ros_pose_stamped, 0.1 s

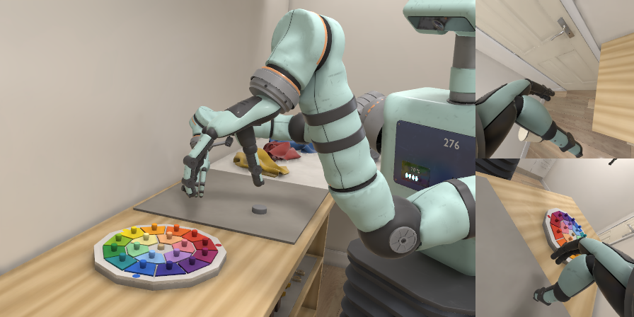R 286 -601 84, 0 -1 -100, 55 83 -1, 56, tips 13 5 104, 20 74 105, 6 74 106. L 575 53 326, 0 0 -100, -100 0 0, 81, tips 13 10 103, 18 -89 104, 3 -89 105. Base. Camera 859 560 504, -49 -83 -24, -87 49 8
right_pose: {position: {x: 0.2856, y: -0.6006, z: 0.0843}, orientation: {x: 0.289, y: 0.957, z: -0.004, w: 0.003}}
right_gripper: {position: 0.0561}
right_thumb: {thumb_x: 0.0126, thumb_y: 0.0049, thumb_z: 0.1044}
right_index: {index_x: 0.0197, index_y: 0.0738, index_z: 0.1054}
right_middle: {middle_x: 0.0057, middle_y: 0.0736, middle_z: 0.1055}
left_pose: {position: {x: 0.5749, y: 0.0527, z: 0.3265}, orientation: {x: 0.707, y: -0.707, z: -0.002, w: 0.000}}
left_gripper: {position: 0.0806}
left_thumb: {thumb_x: 0.0127, thumb_y: 0.0103, thumb_z: 0.1033}
left_index: {index_x: 0.0178, index_y: -0.0890, index_z: 0.1043}
left_middle: {middle_x: 0.0034, middle_y: -0.0895, middle_z: 0.1053}
base: {forward: 0.0000, left: 0.0000, turn_left: 0.000}

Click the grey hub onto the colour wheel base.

right_pose: {position: {x: 0.2149, y: -0.5972, z: 0.0825}, orientation: {x: 0.371, y: 0.929, z: -0.002, w: -0.001}}
right_gripper: {position: 0.0563}
right_thumb: {thumb_x: 0.0127, thumb_y: 0.0042, thumb_z: 0.1043}
right_index: {index_x: 0.0197, index_y: 0.0740, index_z: 0.1054}
right_middle: {middle_x: 0.0057, middle_y: 0.0738, middle_z: 0.1056}
left_pose: {position: {x: 0.5752, y: 0.0529, z: 0.3264}, orientation: {x: 0.707, y: -0.707, z: -0.001, w: 0.000}}
